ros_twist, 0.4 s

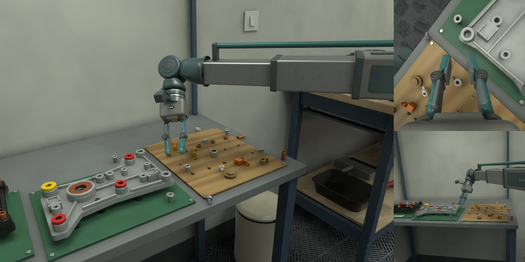R 555 -535 95, 30 50 -81, 69 -70 -18, 26. Base. Camera 916 139 464, -50 -78 -38, -84 55 -1

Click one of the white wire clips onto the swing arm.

twist: {linear: {x: -0.230, y: 0.043, z: -0.053}, angular: {x: 0.21, y: -0.55, z: 0.38}}
gripper: {position: 0.026}
cmd_vel: {linear: {x: 0.000, y: 0.000}, angular: {z: 0.000}}
